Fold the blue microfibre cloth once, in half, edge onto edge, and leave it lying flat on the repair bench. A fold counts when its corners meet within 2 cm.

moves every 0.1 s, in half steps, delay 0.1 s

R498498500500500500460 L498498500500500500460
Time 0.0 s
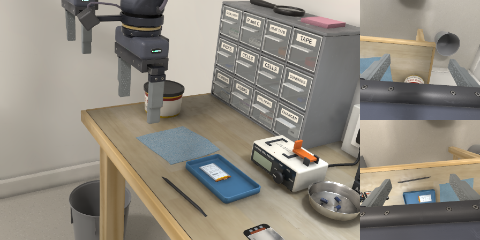C525 R486571413500600500449500586110e438483358 L442568491500600500450500586110e369483478

R503500508502490500460 L511500495500510498460
R513502526502472498460 L528502489500522498460
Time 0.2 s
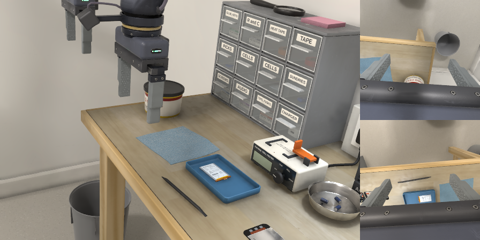C525 R487571415500600501445499584099e439484358 L444568491501600500454500589104e370483478

R519506539504458499460 L544506483499534496500
R524510547506450499460 L555510481499544494460
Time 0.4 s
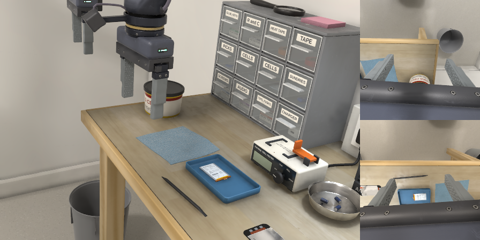C525 R489571418500600502435499576077e442485361 L448568489501600499463501593083e373485479

R526514552506442499461 L561516479499550494460
R527518556506438499500 L563522478499552494469
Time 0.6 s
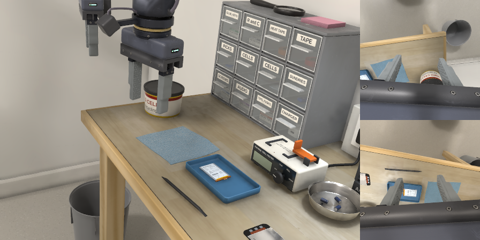C525 R492573424500600504421497561049e445488364 L454570487503600499480502598054e378487480

R527526558506434499500 L566530476499554494500
R527532556506432497500 L566534476499556492500
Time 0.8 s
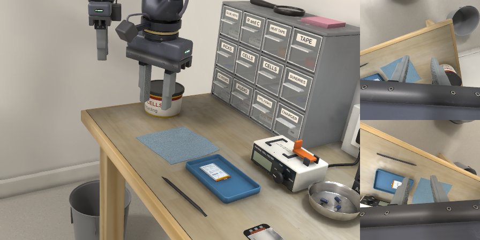C525 R496577432498600506406496534038e450492367 L464574484505600497506503600037e384491481

R527538556508432497500 L566540476499558492500
R526544554508434499500 L561546477499556492500
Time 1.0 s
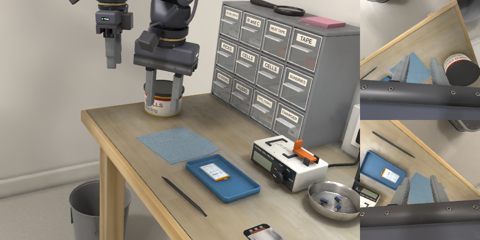C525 R499581438497600509401496510038e455497371 L471579482507600495527503596037e390495482

R524550549506436499500 L557554479499554494500
R523552545506438497500 L553558480499552494500
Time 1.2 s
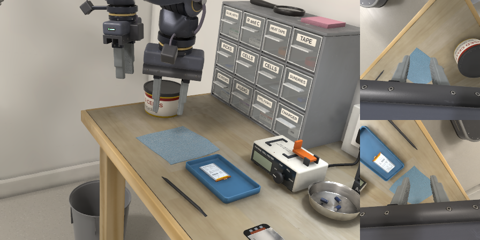C525 R501585442495599510400496491038e460503375 L475583480508599493542503591037e396501483

R517552540506444497500 L545558481499548494500
R514554534506448499500 L538558485501542494500
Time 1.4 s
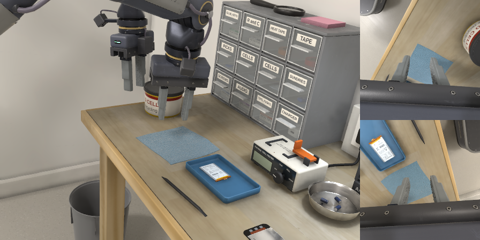C525 R503591446494599511405498470038e464509378 L481590478508599491558503582037e401506484

R513554528506456499500 L532558488501536494500
R509552521504462499500 L525556491499532494500
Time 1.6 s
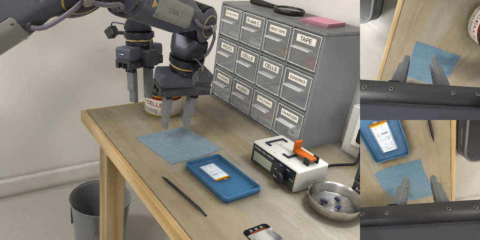C525 R505599450492599512413499451038e467515381 L485598477509599490571501571037e405512485

R506546515504470499500 L515550492499526496500
R503542510502478498500 L509546495500518498500
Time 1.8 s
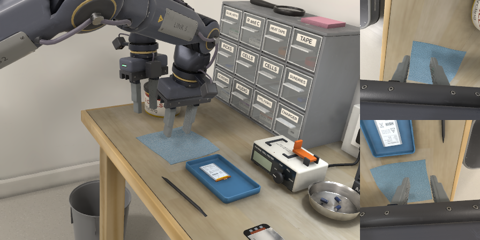C525 R506603451491599512418499443038e469519383 L487602476509599489576501565037e408516486

R501528504502488498500 L504532497500510498500
hold
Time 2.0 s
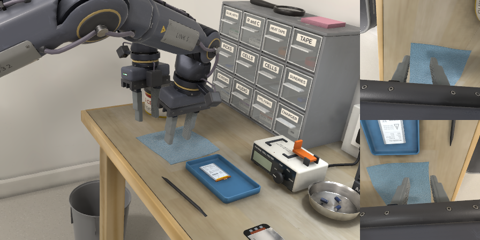C525 R506607452491599512421500439038e470522384 L487607476509599488579500562037e409518486

R498500500500498500500
hold
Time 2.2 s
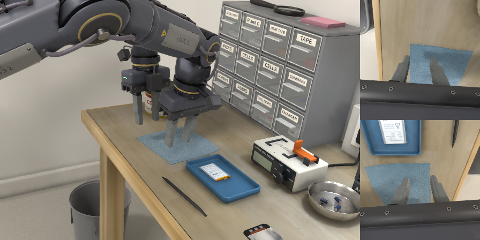C525 R506607452491599512421500438038e470522384 L487607476509599488579500562037e409518486

R498498500 L498498500500500500500
hold
hold
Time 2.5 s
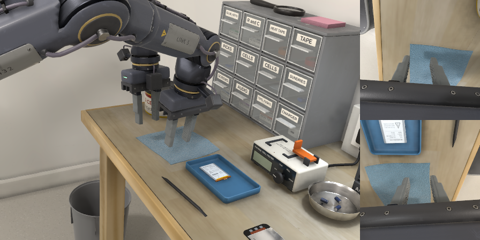C525 R506607452491599512421500438038e470522384 L487607476509599488579500562037e409518486

R496496498
hold
hold
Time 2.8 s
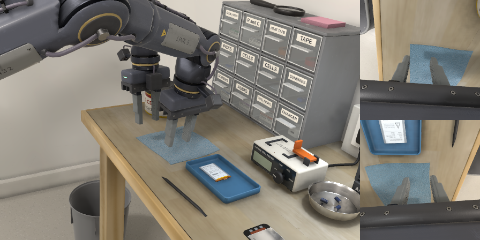C525 R506606452491599512421500438038e470522384 L487607476509599488579500562037e409518486

R498502498 L498502498
R498520498 L500520498
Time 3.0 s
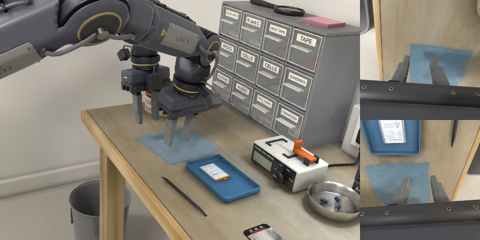C525 R506607452491599512421500438038e470522384 L487607476509599488579500562037e409519486

R500538498 L500538498
R502542500 L500542498
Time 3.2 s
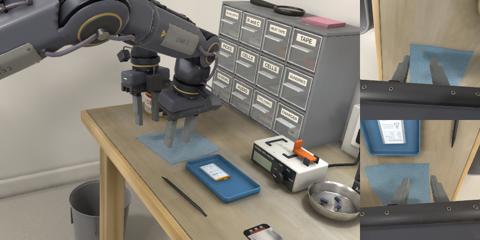C525 R506609452491599512421500438038e471524384 L488610476509599488579500562037e411521486

R500536498 L498534498
R498524498 L498522500
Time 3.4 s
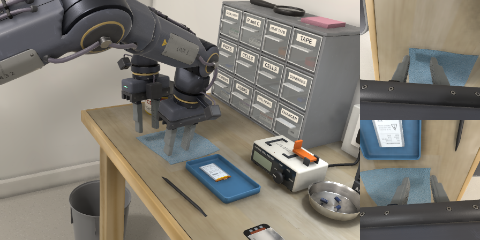C525 R506614452490599512421500438038e471526385 L488614475509599488579500562037e412523486

R498516500 L498516500
R498510500 L498510500
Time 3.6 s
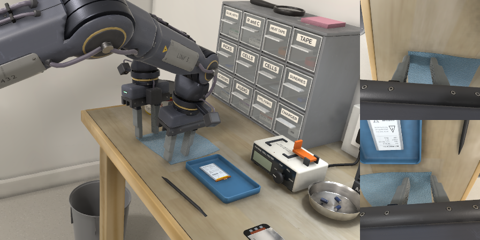C525 R506617452490599512421500438038e472527385 L488617476509599488579500562037e412524486

R498506500 L498508500
hold
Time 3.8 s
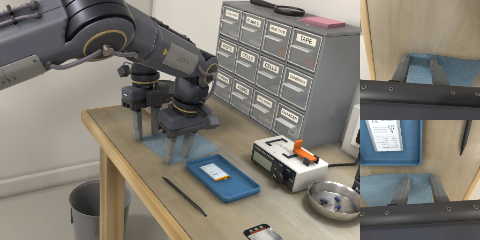C525 R506617452491599512421500438038e472527385 L488617475509599488579500562037e412524486

hold
R500506500500500500491 L498506500500500500492
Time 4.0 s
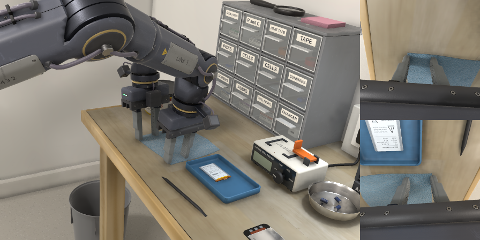C525 R506617452491599512421500438038e472527385 L488617476509599488579500562037e412524486

R500506500500500500490 L500506502500500500490
R500506500500500500490 L500506502500500500490
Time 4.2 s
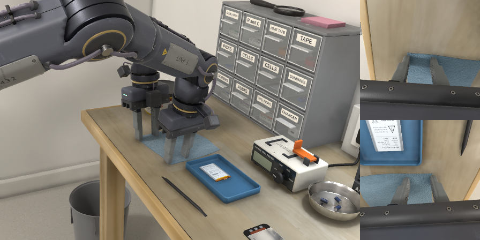C525 R506617452491599512421500438038e472527385 L488617476510599488579500562030e412524486

R500506502 L500506502500500500490
R502506502 L500506502500500500490
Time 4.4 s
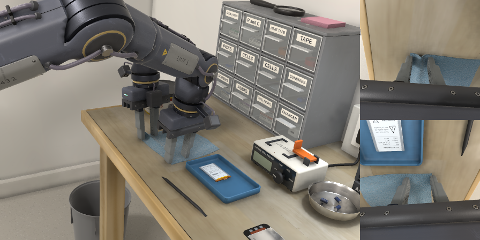C525 R507617452491599512421501438028e472528386 L488617476510599488579500562027e412524486

R500506502500500500490 L500506502500500500490
R500506500500500500490 L500506502500500500490
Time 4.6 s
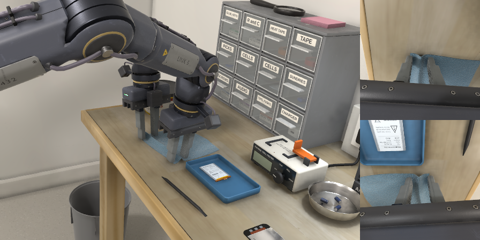C525 R507617453491599512421501438018e472528386 L489617476510599488579500562023e413525486

R500506500500500500491 L500506502500500500490
R500506502500500500491 L500506502500500500491
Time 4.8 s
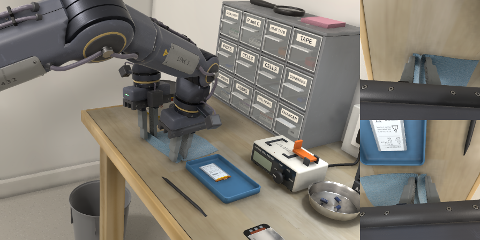C525 R507617453491599512421501438009e472528386 L489617476510599488579500562017e413525486

R500506500500500500495 L500506502500500500491
L500506502500500500491
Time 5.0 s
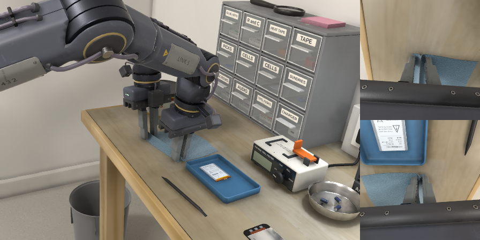C525 R508617453492599512421501438003e472528386 L489617477510599488579500562008e413525486

L500506500500500500492
hold
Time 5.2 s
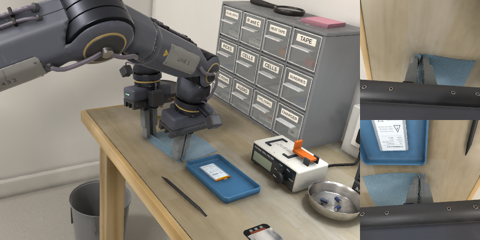C525 R508617453492599512421501438003e472528386 L489617477510599488579500562007e413525486

hold
hold
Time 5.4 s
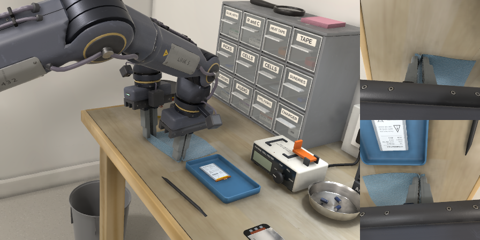C525 R508617453492599512421501438003e472528386 L489617477510599488579499562005e413525486

R498506500 L496506500500500502495
hold
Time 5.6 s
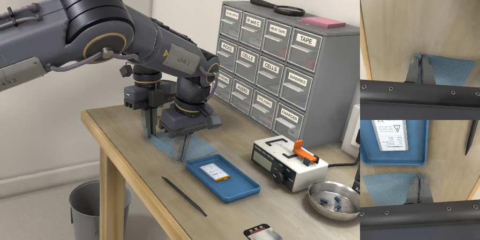C525 R508617453492599512421501438003e472528386 L489617477510599488579500562002e413525486

hold
hold
R498488498498500502500 L496486500
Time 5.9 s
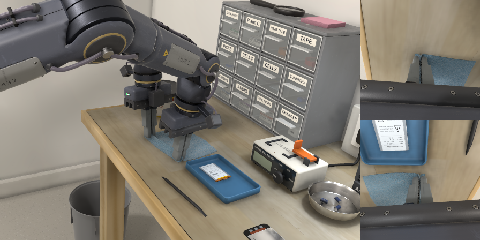C525 R508617453492599512421501438003e472528386 L489617477509599488579500562002e413525486

R496466498 L496466500
R493434495500500502500 L493434495
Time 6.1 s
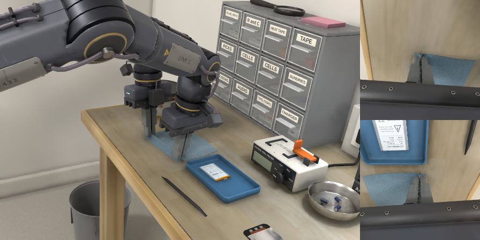C525 R507613453491599511421500438003e471527386 L489613477509599488579500562002e412524486

R487414492 L487414492
R485406492 L485406492
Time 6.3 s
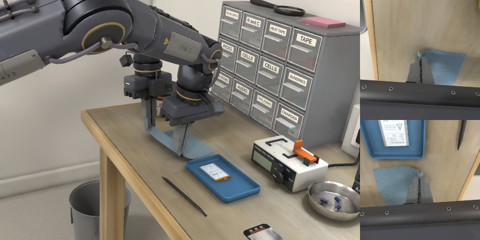C525 R506603452490599512421499438003e470522384 L488603476509599488579500562002e409518486

R489410495 L487410494
R498426500 L498426500
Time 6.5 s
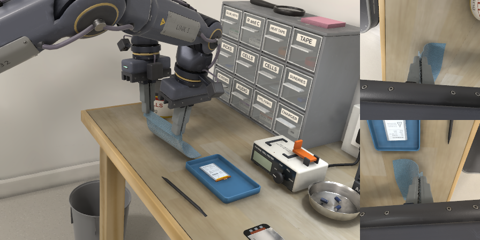C525 R505594452490599512421499438003e468517383 L487593475509599488579500562002e407513485

R509444507 L509444507
R518470516 L518472516
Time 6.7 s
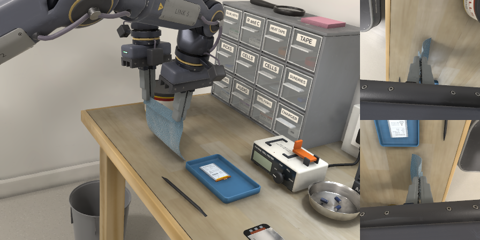C525 R507588453490599512421499438003e467516383 L489588477509599488579500562002e406512484

R525494523 L525494523
R531512526 L531512526
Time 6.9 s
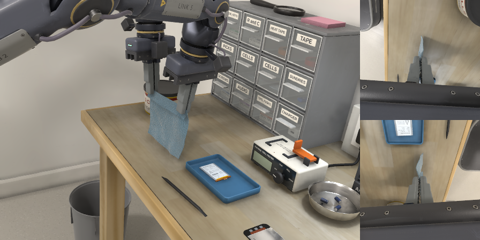C525 R509588455490599512421499438003e467519387 L491588479509599488579500562002e408515484

R535522527 L533522526
R533534524 L533534526
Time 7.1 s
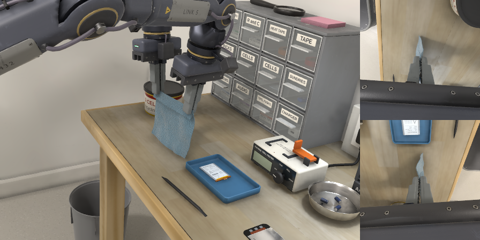C525 R513591458490599511421499438003e468525392 L495591481509599488579501562002e412519483

R529542524500500498500 L529540524502500498500
R522546519503500494500 L522546519505500495500
